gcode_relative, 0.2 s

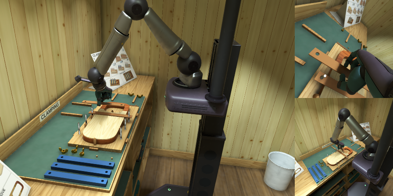R 503 -10 102, 2 -1 -100, 0 -100 1, 12, tips 17 28 107, 17 64 108, 6 45 63, -10 42 56, -22 41 51. Base. Camera 125 1067 647, 11 -91 -41, -99 -14 5

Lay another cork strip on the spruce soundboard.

G91 G1 X-16.1 Y41.8 Z5.7 A0.0 B-0.2 C-0.2 S0.0
